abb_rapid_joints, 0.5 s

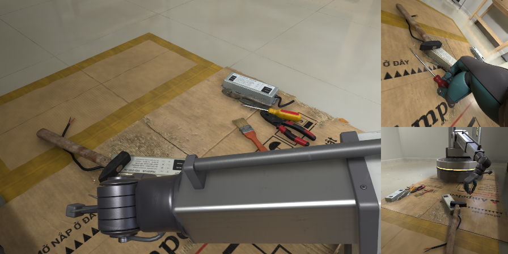R joints -33 70 165 140 69 -80, 644 258 88, 3 2 -100, 63 -78 1, 15, tips 14 30 122, 17 61 122, 2 58 123, -13 55 119, -27 57 107. Torso joints 10. Camera 325 434 655, 51 -53 -68, -72 -69 0
MoveAbsJ [-33.2,69.7,164.7,140.0,69.0,-80.5], vmax, fine, tool0;
g_MoveTo 15.2;
Set_thumb [13.9,29.5,121.6];
Set_index [16.9,60.9,121.9];
Set_middle [2.4,58.5,123.4];
Set_ring [-12.8,54.8,119.4];
Set_little [-27.2,57.0,107.4];
Set_torso [10.2];

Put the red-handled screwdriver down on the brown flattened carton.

MoveAbsJ [-32.5,69.8,148.1,139.5,64.7,-83.8], vmax, fine, tool0;
g_MoveTo 0.3;
Set_thumb [16.8,71.7,97.0];
Set_index [20.0,38.3,113.0];
Set_middle [4.7,40.2,113.6];
Set_ring [-11.4,48.3,116.8];
Set_little [-27.1,56.9,107.4];
